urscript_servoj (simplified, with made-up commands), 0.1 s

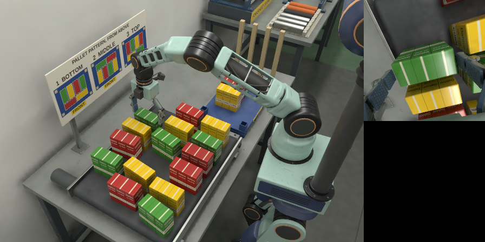R joints -16 54 -35 81 34 56 73, 610 -58 100, 0 0 -100, -98 19 0, 124. Torso joints 424. Base. Camera 56 843 1065, 29 -66 -69, -91 -41 0
servoj([-0.2798, 0.9509, -0.6143, 1.4143, 0.6007, 0.9704, 1.2776])
rq_move(27)
set_torso([0.424])
set_base([0.000, 0.000, 0.0000])

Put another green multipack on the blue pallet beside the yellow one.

servoj([-0.2815, 0.9656, -0.6171, 1.4153, 0.6156, 0.9605, 1.2687])
rq_move(71)
